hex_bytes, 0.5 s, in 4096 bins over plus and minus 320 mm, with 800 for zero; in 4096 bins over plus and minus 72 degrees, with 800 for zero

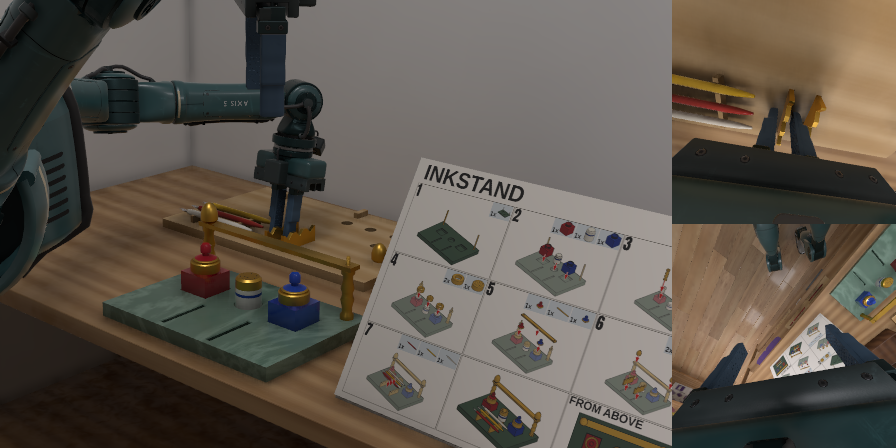R -60 211 1020, 0 100 0, -17 0 98, 110. L -69 580 1698, -11 98 -14, 77 0 -63, 19. Base. Camera 613, 1 32 95, 100 -3 0

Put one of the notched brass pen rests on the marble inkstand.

800800800800800800000800801802800800800FFF800800800
